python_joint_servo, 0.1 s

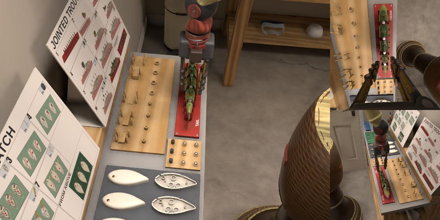R joints 13 18 28 106 0 27 -114, 513 -107 113, 0 0 -100, -98 -20 0, 36. Torso joints 331. Base. Camera 397 633 852, 17 -63 -76, -96 -28 2
arm.servo_j([0.220, 0.314, 0.497, 1.847, -0.004, 0.480, -1.992])
arm.gripper.move(0.036)
torso.move(0.331)
base.move(0.000, 0.000, 0.000)

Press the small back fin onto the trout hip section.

arm.servo_j([0.220, 0.260, 0.465, 1.861, -0.003, 0.552, -1.992])
